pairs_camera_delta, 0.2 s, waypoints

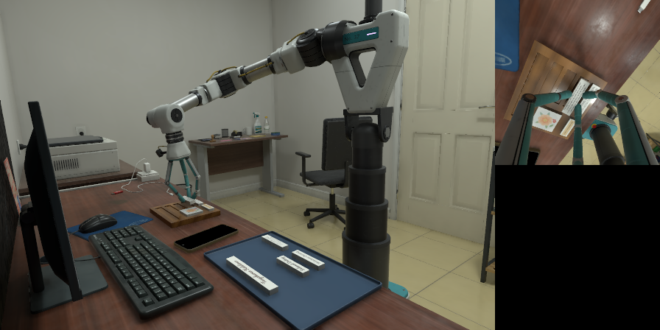R -211 116 1127, 17 96 22, 80 -27 54, 23, tips 0 -19 199, 14 10 199, -15 10 199. Base. Camera 355, -5 -98 -18

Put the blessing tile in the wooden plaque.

position x=+1 y=+4 z=+1 rotation rx=-0.6 ry=-0.7 rz=+0.9 grip=-15 thumb thumb_x=+0 thumb_y=+6 thumb_z=-2 index index_x=-4 index_y=-4 index_z=-1 middle middle_x=+3 middle_y=-3 middle_z=-1 | base forward=+0 left=+0 turn_left=+0.0
